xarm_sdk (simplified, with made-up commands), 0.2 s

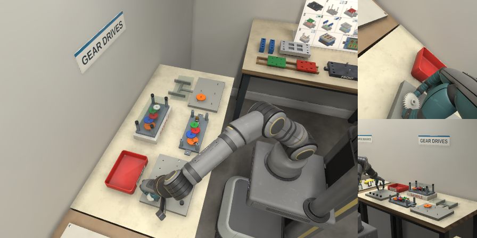R 511 323 29, 0 0 -100, 97 -25 0, 14, tips 13 21 104, 13 56 105, 5 38 52. Base. Camera 317 586 791, 21 -62 -75, -95 -31 -1
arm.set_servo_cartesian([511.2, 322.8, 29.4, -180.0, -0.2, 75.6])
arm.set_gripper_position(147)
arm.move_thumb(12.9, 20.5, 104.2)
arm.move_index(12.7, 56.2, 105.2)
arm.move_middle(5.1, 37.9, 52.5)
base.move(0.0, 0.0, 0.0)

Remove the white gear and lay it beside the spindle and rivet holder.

arm.set_servo_cartesian([511.4, 322.4, 30.9, -180.0, -0.2, 75.6])
arm.set_gripper_position(124)
arm.move_thumb(12.9, 19.5, 104.2)
arm.move_index(12.7, 57.2, 105.2)
arm.move_middle(5.1, 37.4, 53.1)
